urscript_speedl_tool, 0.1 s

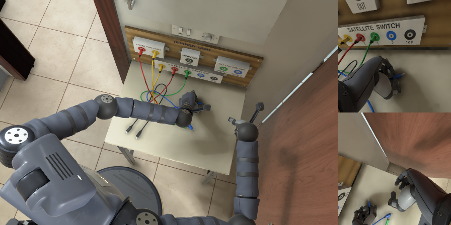R 266 1223 364, -44 72 54, 77 61 -19, 11, tips 18 29 106, 18 65 108, 6 44 74, -10 41 66, -22 40 59. L 133 1363 494, 44 89 9, 21 0 -98, 10, tips 18 -29 106, 18 -64 107, 6 -44 74, -10 -40 66, -21 -39 60. Base. Camera 1368, 0 95 31, 100 0 0

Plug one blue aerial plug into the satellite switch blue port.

speedl(in_tool([0.000, 0.000, 0.000, 0.00, 0.00, 0.00]), a=5) # right
rq_move(225) # right
set_thumb([0.000, 0.000, 0.000]) # right
set_index([0.000, 0.000, 0.000]) # right
set_middle([0.000, 0.000, 0.000]) # right
set_ring([0.000, 0.000, 0.000]) # right
set_little([0.000, 0.000, 0.000]) # right
speedl(in_tool([-0.013, -0.003, 0.031, 0.00, 0.00, 0.00]), a=5) # left
rq_move(228) # left
set_thumb([0.000, 0.000, 0.000]) # left
set_index([0.000, 0.000, 0.000]) # left
set_middle([0.000, 0.000, 0.000]) # left
set_ring([0.000, 0.000, 0.000]) # left
set_little([0.000, 0.000, 0.000]) # left
set_base([0.000, 0.000, 0.00])
